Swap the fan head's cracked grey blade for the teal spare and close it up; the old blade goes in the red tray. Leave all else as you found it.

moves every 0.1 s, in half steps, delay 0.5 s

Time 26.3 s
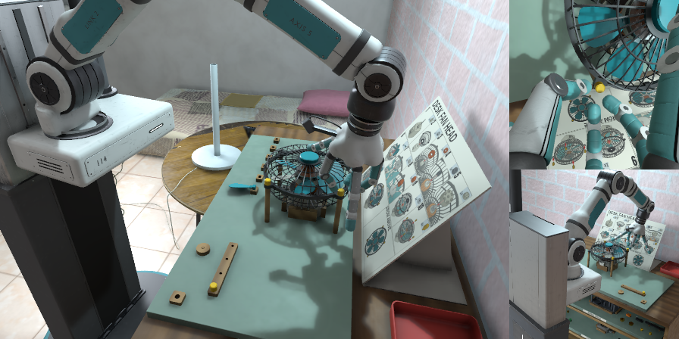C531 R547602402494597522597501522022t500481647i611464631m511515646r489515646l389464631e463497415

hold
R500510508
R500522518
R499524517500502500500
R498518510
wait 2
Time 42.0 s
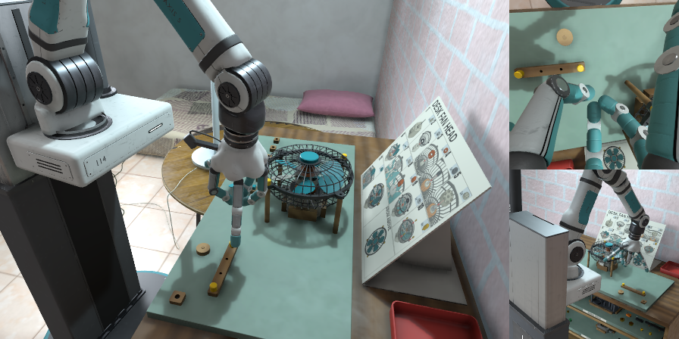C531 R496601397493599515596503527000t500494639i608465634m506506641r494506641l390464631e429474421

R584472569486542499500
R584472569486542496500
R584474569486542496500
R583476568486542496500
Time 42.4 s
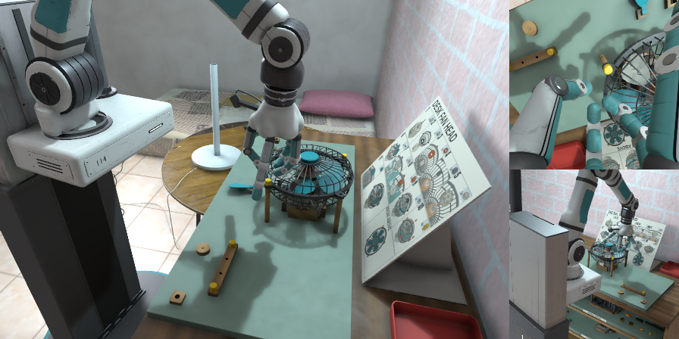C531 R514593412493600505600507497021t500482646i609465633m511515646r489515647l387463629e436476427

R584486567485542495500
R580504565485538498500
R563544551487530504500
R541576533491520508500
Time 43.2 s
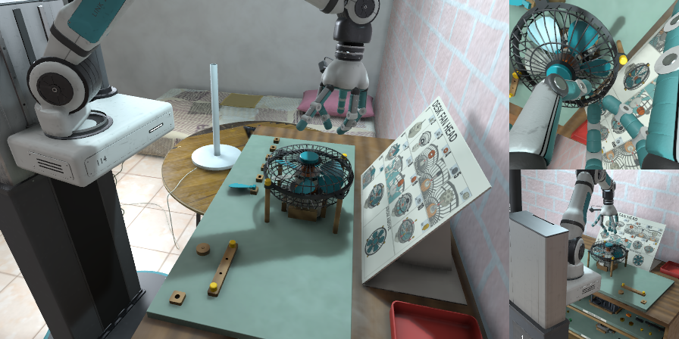C531 R552587442491599486579498439022t500481647i609465633m511515646r489515647l387463629e464495441

hold
hold
R500512500
R503524500500498500500
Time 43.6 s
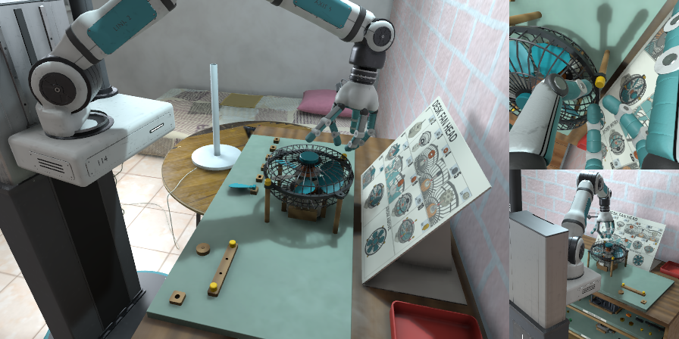C531 R557602445484597483575501434022t500481647i609465633m511515646r489515647l387463629e471504443

R501526501
R500518500
hold
R497500500
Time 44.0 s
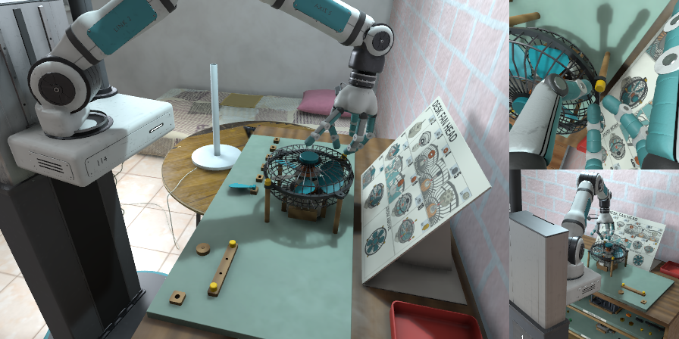C531 R557602445484597484575501434022t500481647i609465633m511515646r489515647l387463629e472505443

hold
hold
Rt500501501m499500501r501499500
Rt500504501m497497501r503496500
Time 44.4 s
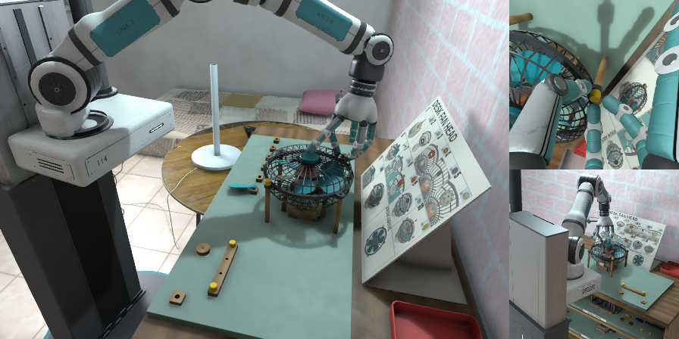C531 R557607445484597484575501434021t500482646i609465633m511515646r489515647l387463629e473507443

Rt500504500
Rt500505500m497495500r503496500
Rt500504498m498496498r503497498l501501501
Rt500513492i501499499m493490492r508489492l503501503
Rt500518487i498501502m490486488r511486488l506502505
Rt500518487i495501504m490486489r511486488l506502505
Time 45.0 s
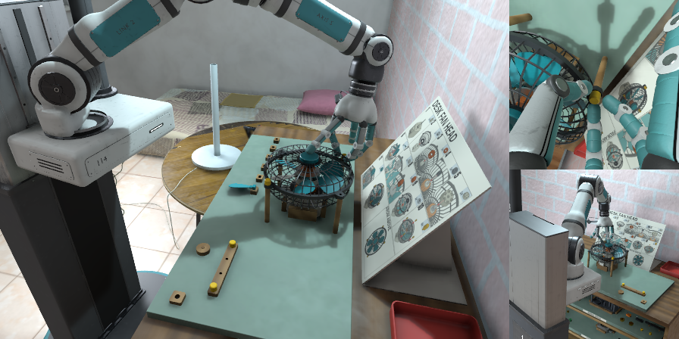C531 R557607446484597484575501434017t500484647i609465633m510514647r490513647l387463629e473507443

Rt500524482i494502505m487482485r514481484l506502505
Rt500527478i494502504m484479481r516478480l506502505
R499496499t500529475i496501503m483477478r517476477
Ri508497492l499500499
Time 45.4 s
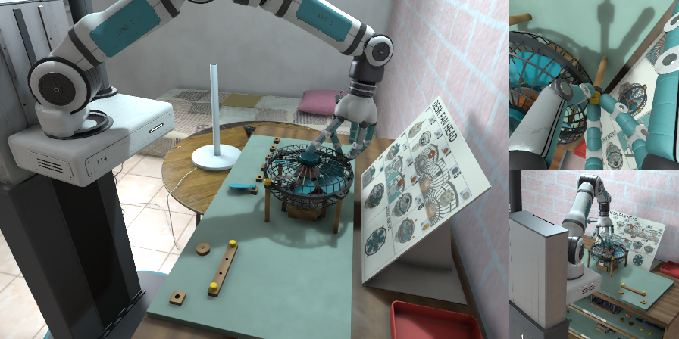C531 R557608445484597484575501434009t500489645i608465634m508510645r492511646l389464631e473507443

hold
Ri509497492l498499499
hold
Rl500500501
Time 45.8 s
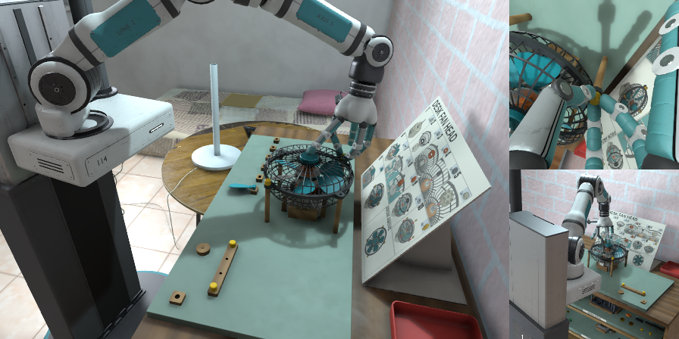C531 R557608445484597484575501434008t500490644i602467639m508510645r493511646l390464631e474508443

hold
hold
hold
hold
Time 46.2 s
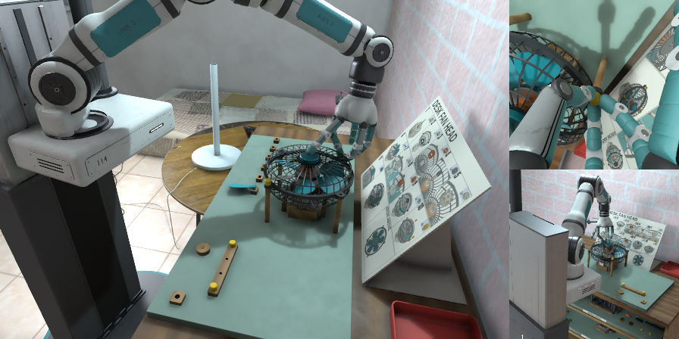C531 R557608445484597484575501434008t500490644i611464631m508510645r492511645l387463629e474508443

Rl501500501
hold
hold
Rl502501502
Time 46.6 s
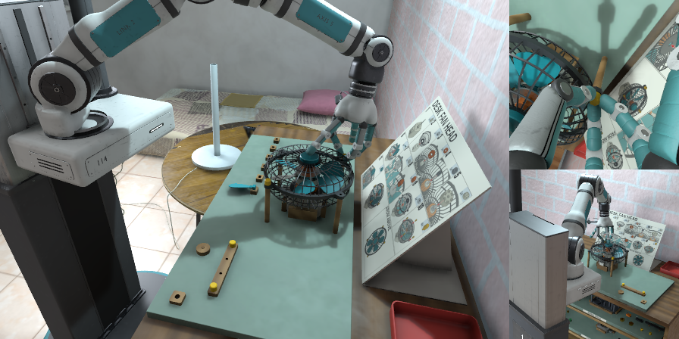C531 R557608445484597484575501434008t500490644i612463630m508510645r492511646l389464631e473507443

hold
R497494500l503502503
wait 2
R499492499500514500500
R499488499500526500500
R499488499501530499500
R499486499500528497500
R499488499499504499500l498498498
R497488500500476500500
R496494501500464500500l499499498
R494500500500464500500
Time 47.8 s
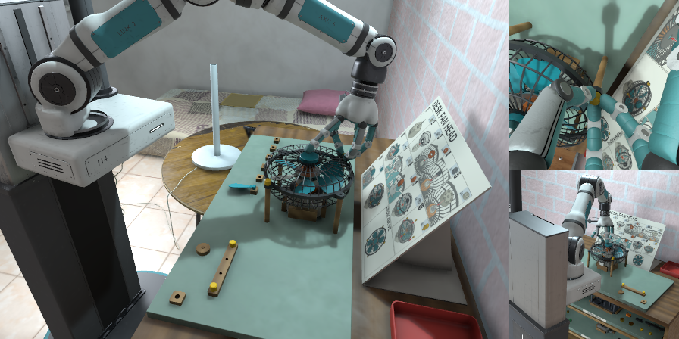C531 R558607445482597487564501423008t500490644i612463630m508510645r493511645l390465632e474508442

R496500498500464500500
R497498500500464500500l499500500
R496498501500472500500
R497496500500484500500
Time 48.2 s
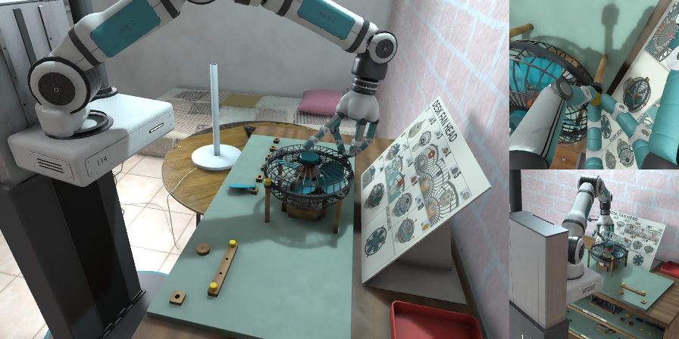C531 R558605445484597484571501430008t500490644i612463630m508510645r493511645l389464631e473507443

R496498498500506500500
R497498497500526500500
R499498499500534500500
R499496499500536500500
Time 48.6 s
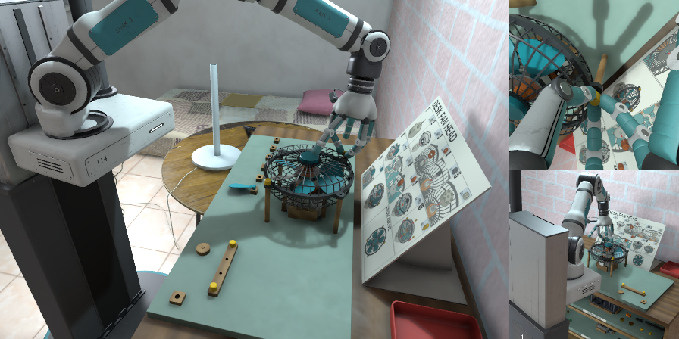C531 R557606445488597481587501450008t500490644i612463630m508510645r493511645l388464630e472505444

R499496499501536499500
R497498497501536499500
R497498497500528500500
R499498499500518500500
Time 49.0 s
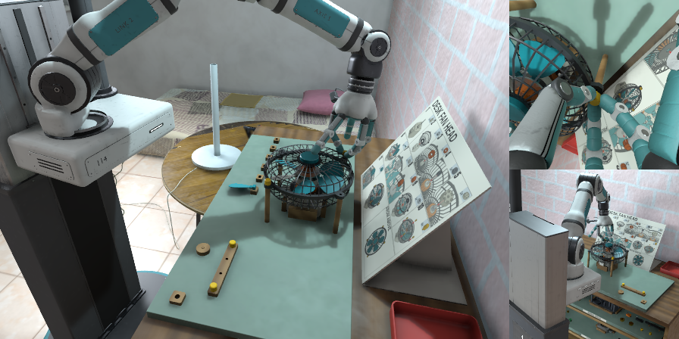C531 R558606445485597482579501439008t500490644i612463630m508510645r493511645l389464631e473506443

R497496500500498500500
R496496498500478500500
R496496501500468500500
R496496501500470500500
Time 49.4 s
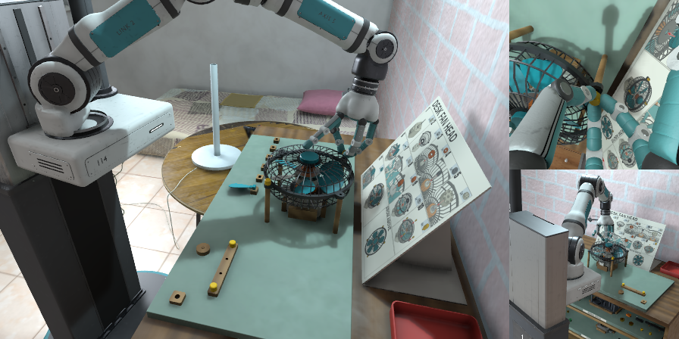C531 R558606445481597487561501421008t500490644i612463630m508510645r493511645l389464631e474508442

R497498500500482500500
hold
hold
hold
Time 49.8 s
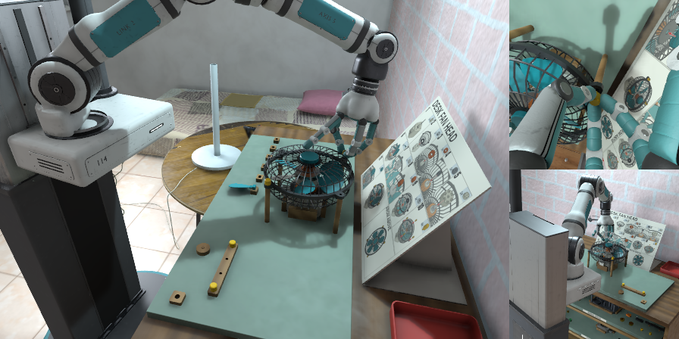C531 R557605445483597485570501428008t500490644i612463630m508510645r493511645l389464631e473507443

hold
hold
hold
R496500498
hold
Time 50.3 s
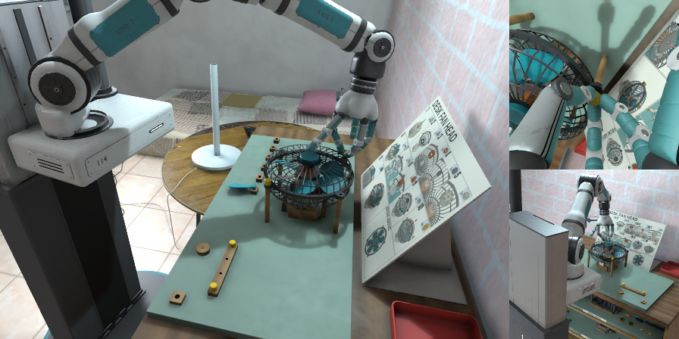C531 R558605445484597484575501434008t500490644i612463630m508510645r493511645l389464631e473507443

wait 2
R497470500500498497500
R496442498
R492414494500500494500
R484406485502502493500
R458428462500504494500
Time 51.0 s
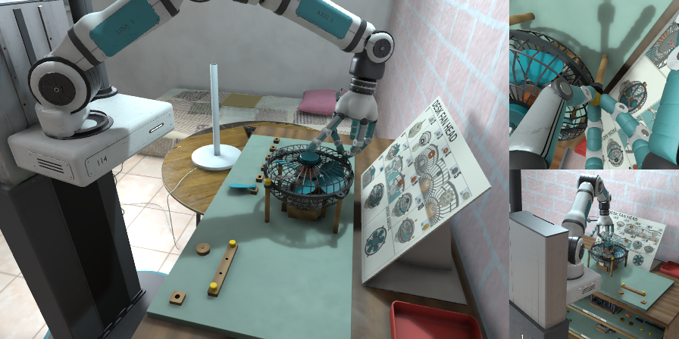C531 R557606445484597484575501434008t500490644i612463630m508510645r493511645l389464631e473507443

R434464439
R423492427500504500500
R420506424500506503500
R419512422500506503500
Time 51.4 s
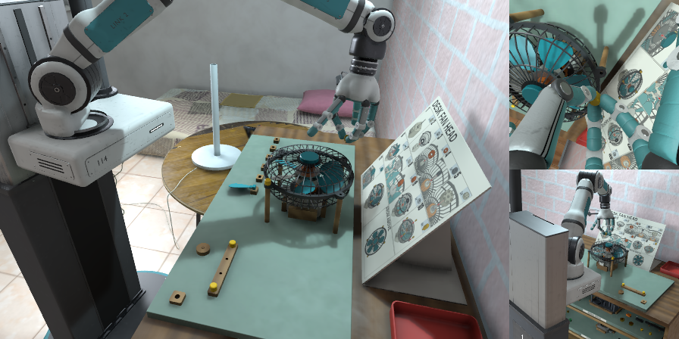C531 R556589444488598484575498434008t500490644i612463630m508510645r493511645l389464631e466498442

R419512422500504503500
R418512424500504503500
R419514425500504503500
R420514424500506503500
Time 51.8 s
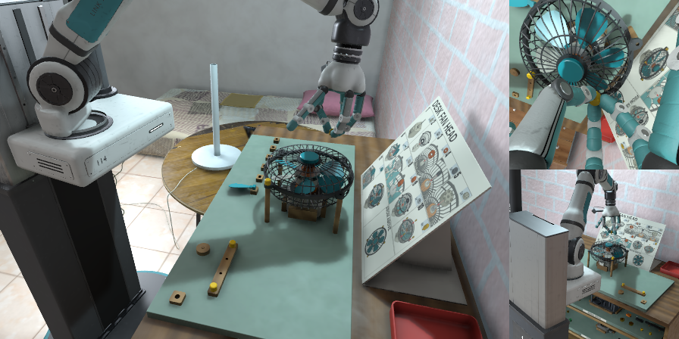C531 R541586429488598484573498431008t500490644i612463630m508510645r493511645l389464631e453486435

R420512424
R419512422499504501500
R419512422499506501500
R420512424500506503500
